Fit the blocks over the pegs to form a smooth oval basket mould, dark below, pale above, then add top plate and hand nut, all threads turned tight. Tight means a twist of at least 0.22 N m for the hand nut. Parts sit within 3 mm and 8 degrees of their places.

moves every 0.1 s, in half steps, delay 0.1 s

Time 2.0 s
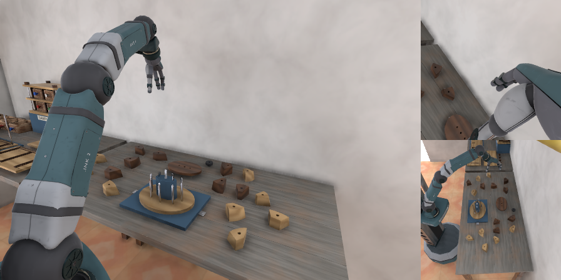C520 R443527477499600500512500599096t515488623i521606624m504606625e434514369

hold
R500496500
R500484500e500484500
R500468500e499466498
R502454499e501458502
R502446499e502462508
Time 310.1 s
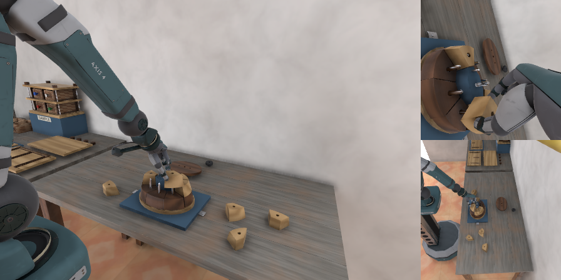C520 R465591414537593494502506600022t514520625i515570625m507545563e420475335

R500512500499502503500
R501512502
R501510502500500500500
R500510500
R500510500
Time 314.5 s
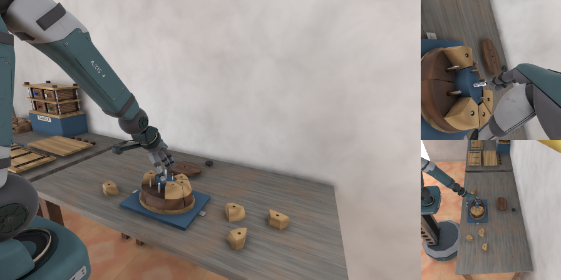C520 R465589414536593493502506600096t515488623i524604625m507604626e419475334

R512488501502508504500t500506500m500496499
R524490504505516506500t500503500m500497500
R540500505507526510500t500504501m500497500
R556510506510536515500t500502500m500498500
R571524503513544518500t500504500i500498500m500498500
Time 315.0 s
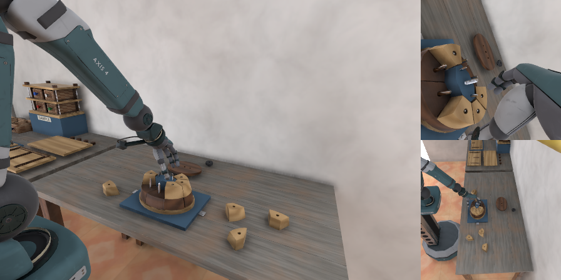C520 R470587415530595493514503599079t515500625i524593625m506594625e420475335

R580532500516550519500t500508500i500495500m500497500
R587536495519552520500t500499500i501500500m500501500
R589538491519552520500i500502500m500501500
R590538487519552520500
R590538483520552519500
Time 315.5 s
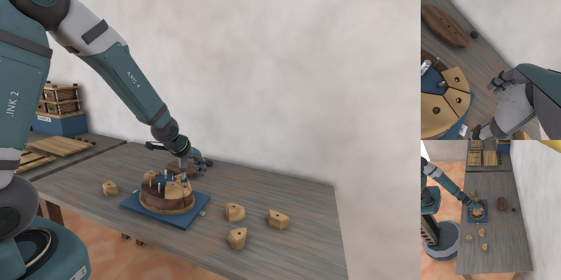C520 R490596415509600498556497583074t515503625i524592625m506593625e433479346

R591538477521554516500
R592538474521552516500
R589538472521550516500
R585540469521548514500
R573538471519540511500
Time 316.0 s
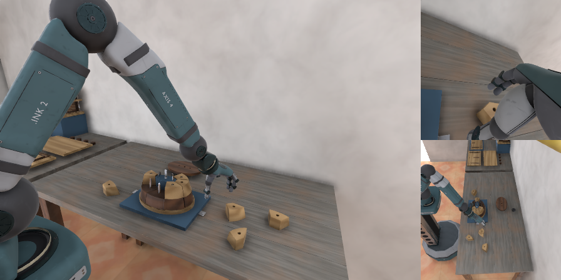C520 R512606411495599516589497546077t515501625i524593625m506593625e448487352

R556532474515532508500
R535524480509520505500
R521516488505510502500
R508508494
R503504496
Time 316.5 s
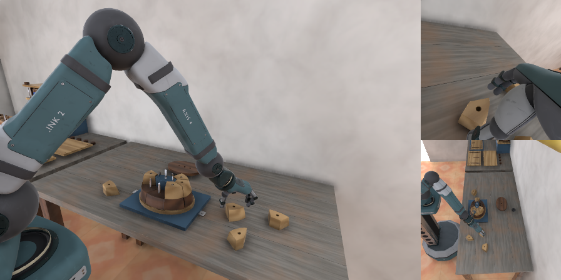C520 R525614407493596528598500522077t515501625i524593625m506593625e458493353

R501502497500500500500
hold
hold
hold
R500504500t500504500i500495500m500495500
R500510500
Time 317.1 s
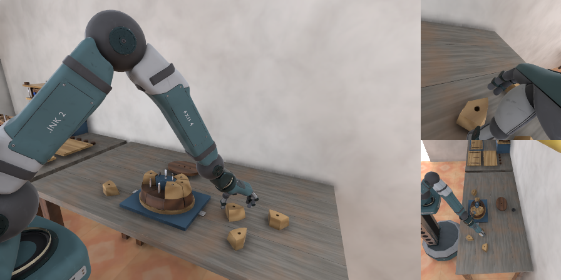C520 R525614406494596529598500521077t515501625i524593625m506593625e458493353

R500520500i500495500m500495500
R500524500t500504500i500495500m500495500
R500520500i500495500m500495500
R500516500t500503500i500495500m500495500
Rt500503500i500495500m500495500
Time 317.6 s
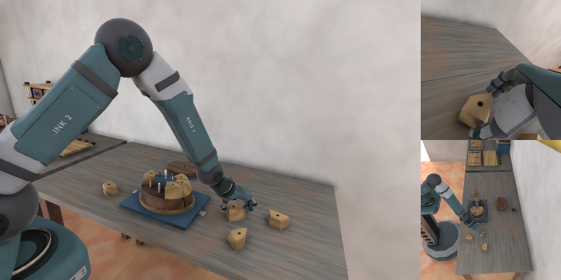C520 R525619406494596529598500521062t515507625i523584625m506584625e461496355

Rt500504500i500495500m500495500
Ri500495500m500495500
Rt500504500i500495500m500495500
Rt500504500i500495500m500495500
Rt500499500i500498500m500495500
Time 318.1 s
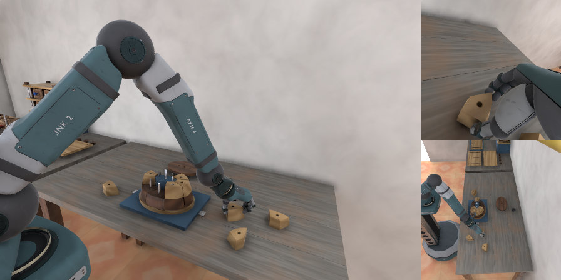C520 R525620406494596529598500521052t515511625i524577625m506577625e461496355

Ri500501500m500495500
Ri500501500m500495500
Rm500495500
Rt500504500i500497500m500499500
Rt501509499i500495499m500499499
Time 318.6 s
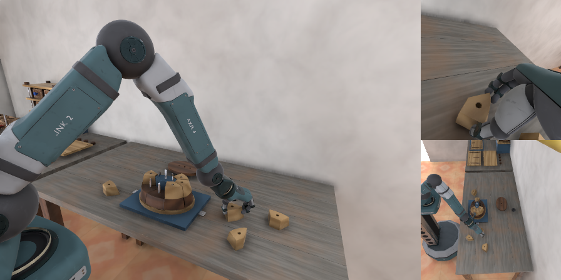C520 R525620406494596529598500521051t515509625i524578626m506572626e461496355

Rt501510499m500499499
Rt501510499i499494499m500497498
Rt500509500m500495499
hold
hold
R500502500504504500500
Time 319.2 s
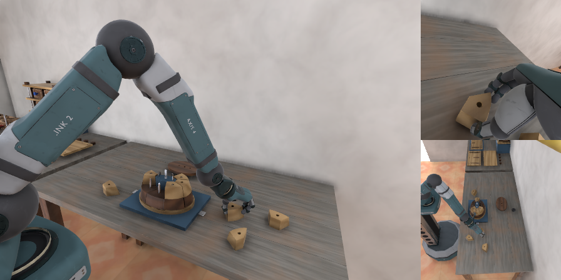C520 R525620406494596529598500521048t515511624i524576625m506572625e461496355

R499502498507508501500
R499502498514514502500
R498504496519520502500
R498506496523524502500
R496506497526524503500
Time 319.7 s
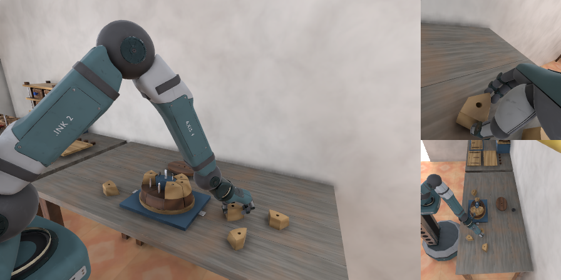C520 R525620406496592538599499512048t515511625i524576625m506572625e462497355

R496506497525522501500
R496506497525520501500
R496506497520516499500
R497506499513510500500
hold
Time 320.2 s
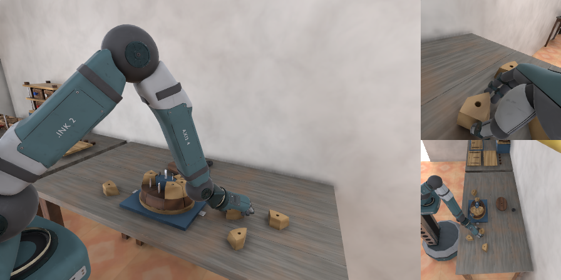C520 R525620406505582557600499493048t515511625i525576625m505571625e464498356

hold
R500500500
hold
hold
hold
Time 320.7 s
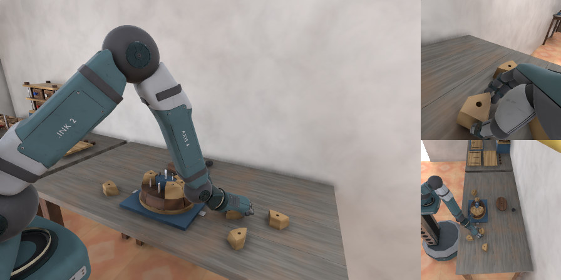C520 R525620405506581559600500490048t515511625i525576625m505571625e464498356

R500500500
hold
hold
hold
Rm501497499
Rt500504500i499497500m501499500
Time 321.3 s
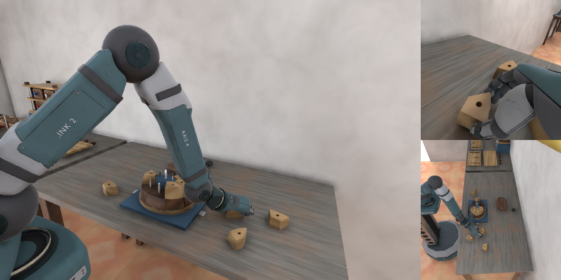C520 R525619405506581559600500491048t515511625i525576625m505571625e464498355

Rt500499500i500501500m500501500
Rt500498500i500502500m500503500
Rt500496500i500504500m500505500
Rt500494500i500508500m500513500
Rt500496500i499507500
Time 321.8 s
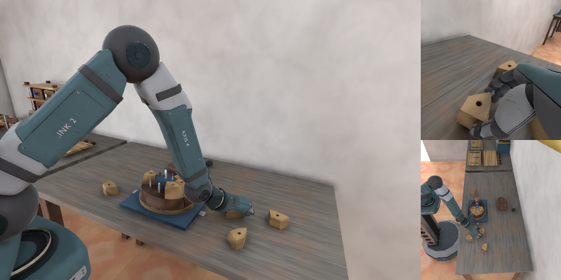C520 R525620405506581559600500491053t515509625i525579625m506574625e464498356

Rt500500499i499504500m500507500
Rt500504500i499500500
Rm501500500
Rt500502500
hold
hold
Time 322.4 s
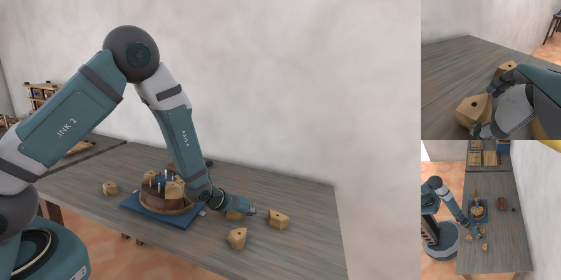C520 R525620405506581559600500490061t515509624i524585626m507585625e464498356

hold
R499498503
R499494503
R499486503
R498482501
R500482500
R500486500
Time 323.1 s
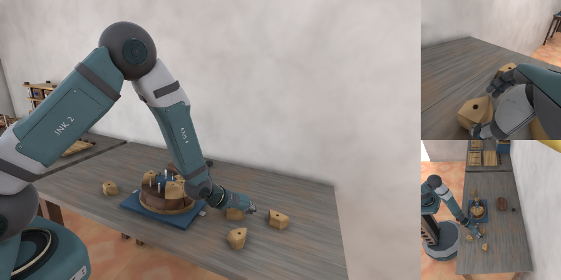C520 R525617406506581559600500491061t515509624i524585626m507585625e462497355

R500492500
hold
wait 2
Rt500498500i499503500m499495499
Rt500492501i497510501m498479490
Rt500484500i494514500m499466472
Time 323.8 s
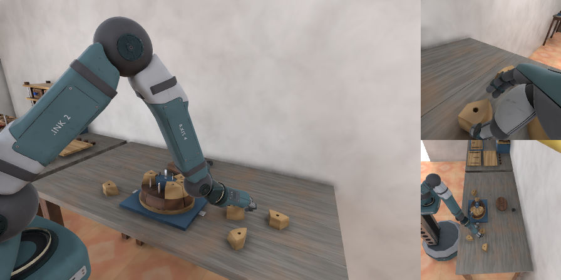C520 R525615406506581559600500491061t515509624i523585626m506584625e461495354

Rt500482499i494517498m500467457
Rt500487498i495511497m503481465
Rm501494478
hold
Rm500499495
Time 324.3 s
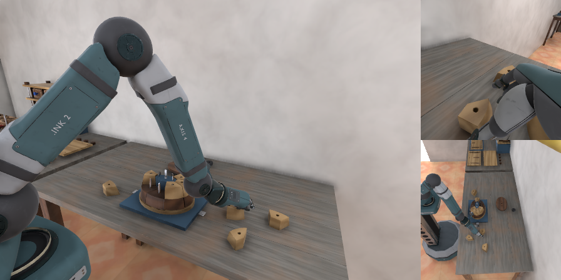C520 R525615406506581559600500491070t515488623i516603625m506544579e461495354

Rt500505501i499495500
R498498501496496497500t500512501i499489500
R499498503491490495500t500514501
R498498505482482491500t500513500
R497498508476476487500t500503500i500503499
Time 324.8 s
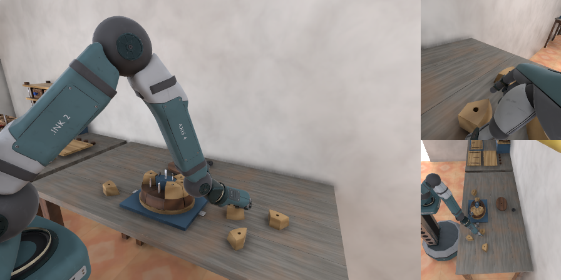C520 R525615406505582556600498494053t515498624i515591626m506543574e461495354

R496496511470468484500t500508500i500495500m500500498
R495496512464462482500t500503500i500497500m500501500
R493496512463460480500t500507500i500493500m500500499
R493496512463458480500t500499500i500499500m500500501
R494496514463458480500
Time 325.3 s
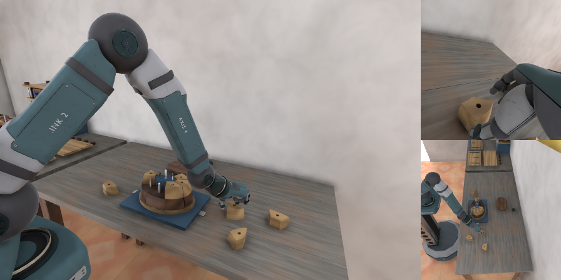C520 R524615408505594533595486527043t515508624i515587625m506544574e459494354

R493496512463456480500t500498500i500502500
R490498512466458481500
R490498512466456481500
R491500513465456479500
R490500512468456480500
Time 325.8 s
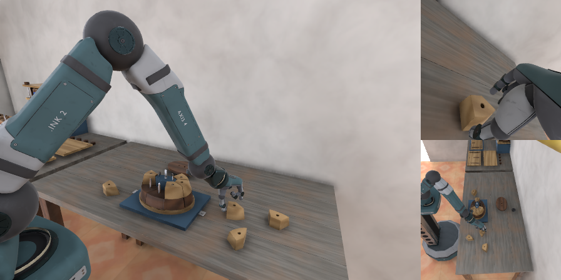C520 R522614410516599504573485566044t515507624i515587625m506543574e456493356

R490500512468456480500
R489500510468456480500
R491500509471460483500
R493500508477466485500
R494498505484476490500
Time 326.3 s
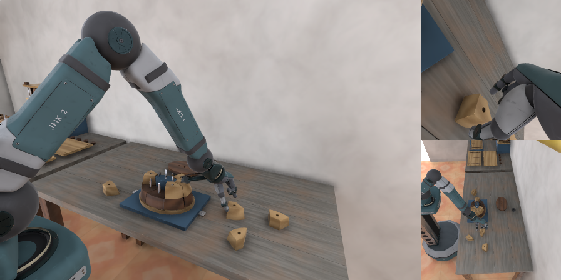C520 R521614411536592486539499592044t515507624i515587625m506543574e454493358

R496500502490486494500
R498500501
R500500500499498498500
R500500500
hold
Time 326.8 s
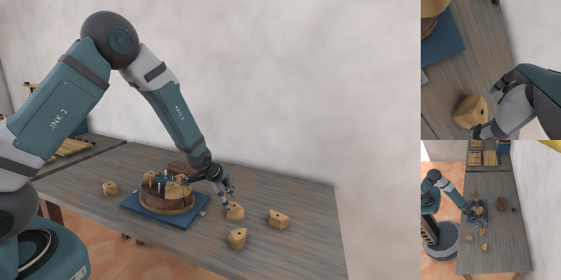C520 R520614412543588483527505596044t515507624i515587625m506543574e454493358

Rt500505500i500495500
R500504500
R500510500498500501500i500495500
R500518500t500504500i500495500
R499522498i500495500
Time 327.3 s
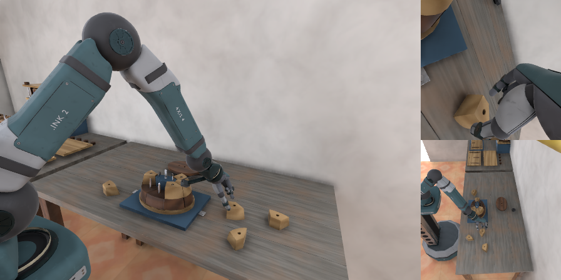C520 R520615412543589483527505596037t515511624i515582625m506543574e454493359

R499520498t500503500i500495500
R500514500t500503500i500495500
Rt500504500i500495500
R500502500t500504500i500495500
Rt500504500i500495500
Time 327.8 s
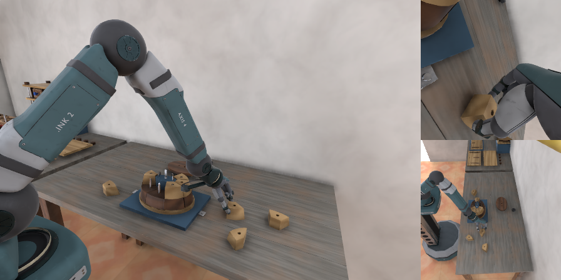C520 R520619412543589483527505596028t515516624i515575625m506543574e456496361

Rt500504500i500495500
Rt500504500i500495500
Rt500502500i500497500
Rt501504499i501496499m500500498
Rm500500497
Rt500506499i500494499m500500497
Rm500500497
hold
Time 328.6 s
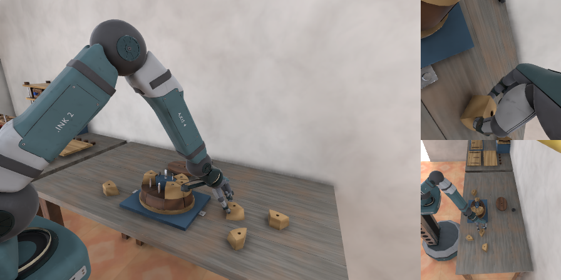C520 R520619412543589483527505596023t515519624i515571625m506543571e456496361

Rm500500497
hold
R500500500501502502500
R502500499503508505500
R503500501504514513500
R504500500506520517500
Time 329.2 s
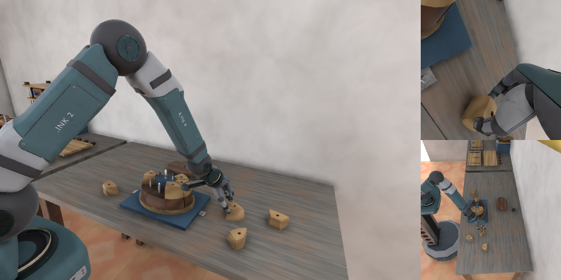C520 R520619412540590482531505595023t515519624i514571626m506543568e456496360

R504500500507524519500
R504500500510526520500
R504500500510528520500
R504500498512528519500
R504500498511528517500
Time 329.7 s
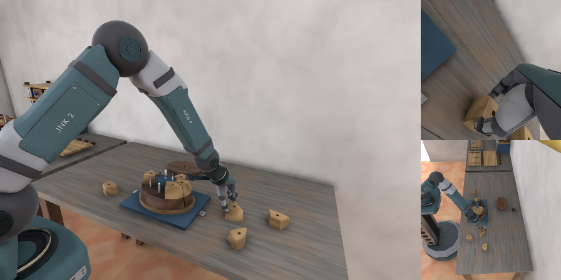C520 R521619412519597483551505586023t514519624i514571626m506543568e457496360

R504500498511526513500
R504500498507518510500
R502500499505512506500
hold
R500500500501502502500
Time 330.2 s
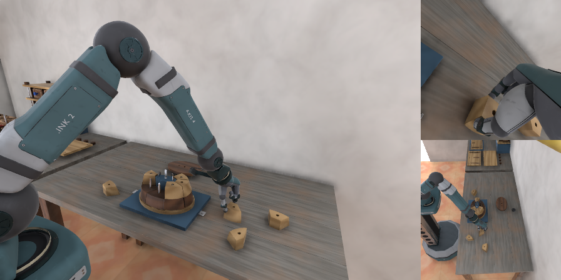C520 R521619412507599488565505576023t514519624i514571626m506543568e458496359

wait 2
Rt501507500i501493499
Rt502512498i502488497
Rt502517497i503483496m500501498
R500500500m500500497
R498494501501502502500t502517497i502483496m500500497
R497486504502504504500m500501497
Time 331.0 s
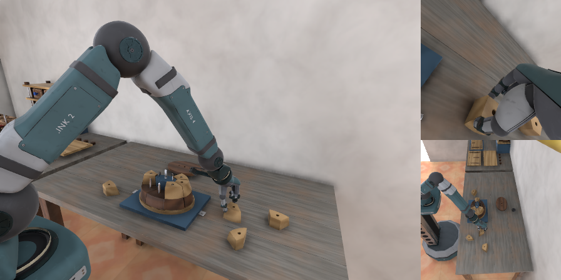C520 R521619412506599488566505575022t515520624i515570625m506544566e458496359

R491474509503512510500
R484464512504520518500
R476456519506530526500
R470450521507540532500
R466448526504546536500
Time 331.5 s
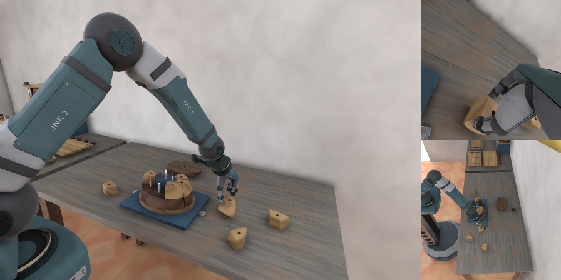C520 R517612414492599491575512565023t515520625i515570625m506545563e455493358

R463450525502548535500
R462452523501548533500
R461450524498550532500
R458450523495552531500
R457452521493552530500
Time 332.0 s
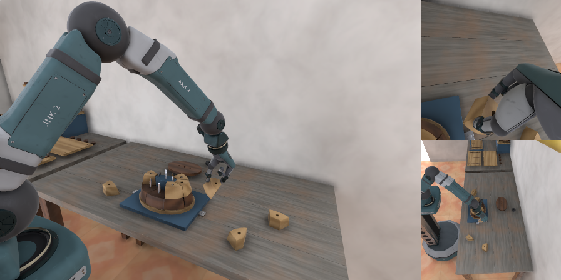C520 R506598421460592504589537528023t515520625i515570625m506545563e449489357

R457458521489552528500
R456464519487554524500
R453474519485554523500
R452480519481554520500
R451486518479554517500
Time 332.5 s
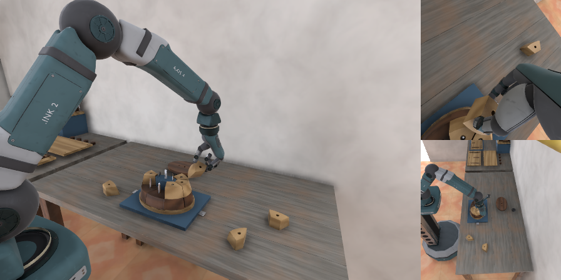C520 R493587427445581520579558480023t515520625i515570625m506545563e445488359

R453490517476554514500t500517496
R452490515474554511500
R449492514472552507500
R448494512469550504500
R449496514467550501500
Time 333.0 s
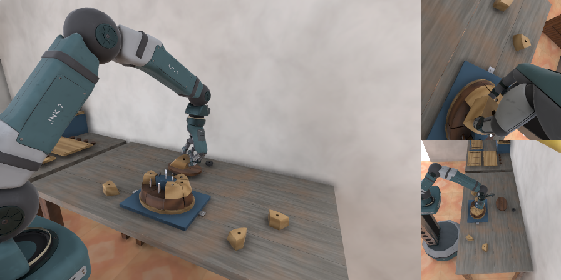C520 R480584432449580530550556434023t515520624i515570625m506545563e442491365

R449498514465550497500
R450498511463548494500
R449498510462544490500
R452500511462542487500
R457506508466536486500
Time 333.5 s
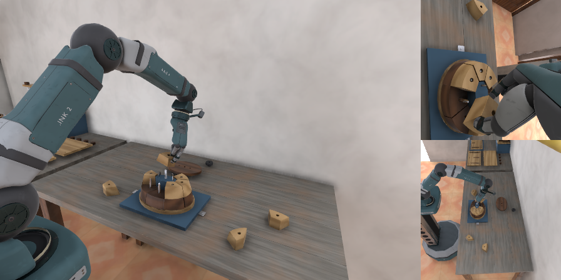C520 R466583435464591522514528405023t515520624i515570625m506545563e439496375

R465514506473528486500
R478518504481520489500
R487522502488512493500
R496520500
R499516498
